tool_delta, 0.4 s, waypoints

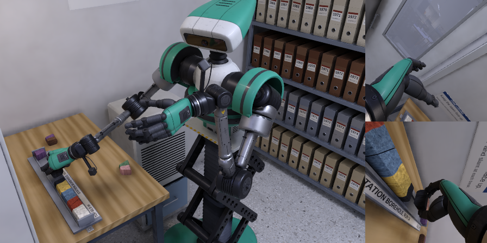R -533 848 1072, -49 71 51, -78 -10 -61, 41, tips 15 18 124, 24 74 125, 7 73 125, -10 42 56, -22 42 51. L -119 405 728, -97 12 19, 18 -8 98, 96, tips 15 12 123, 21 -106 124, 4 -106 125, -13 -107 122, -28 -104 102. Base. Camera 924, 0 51 86, 100 1 0

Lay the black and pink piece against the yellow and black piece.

R502503498500500501485t502523495i498488498m500490497r500500501l500500500 L500501500500500500500 B500500500
